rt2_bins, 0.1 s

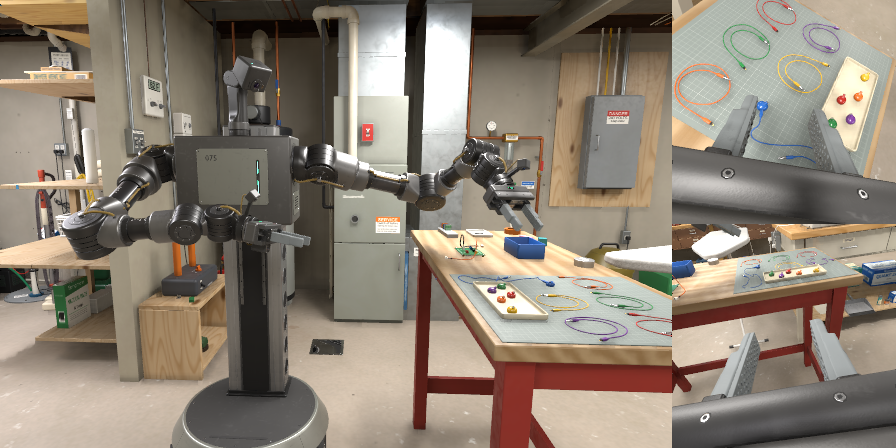R 423 245 951, 17 97 -17, 98 -15 14, 50. L 363 782 985, 76 24 -60, 34 -94 5, 50. Camera 1358 374 1144, -99 -5 -16, -5 100 0

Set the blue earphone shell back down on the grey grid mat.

0 128 128 128 128 128 128 140 128 128 129 128 128 128 139
